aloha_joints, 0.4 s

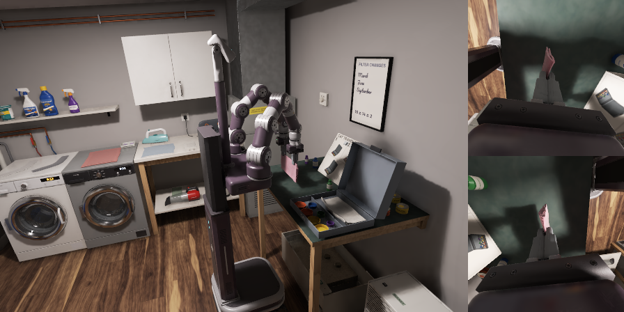R joints -35 28 16 99 1 36 -52, 389 41 1032, -1 1 -100, -100 8 1, 4. L joints 3 15 28 107 -1 30 -97, 402 212 1032, 0 1 -100, 100 -8 0, 4. Torso joints 803. Base. Camera -395 -1356 1724, 25 90 -37, 95 -30 -8
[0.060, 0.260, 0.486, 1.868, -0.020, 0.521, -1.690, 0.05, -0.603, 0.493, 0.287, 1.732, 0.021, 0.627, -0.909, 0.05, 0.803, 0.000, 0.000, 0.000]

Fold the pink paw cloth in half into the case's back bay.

[-0.229, 0.265, 0.453, 1.830, -0.001, 0.591, -1.408, 0.04, -0.365, 0.338, 0.328, 1.898, -0.004, 0.588, -1.135, 0.04, 0.803, 0.000, 0.000, 0.000]
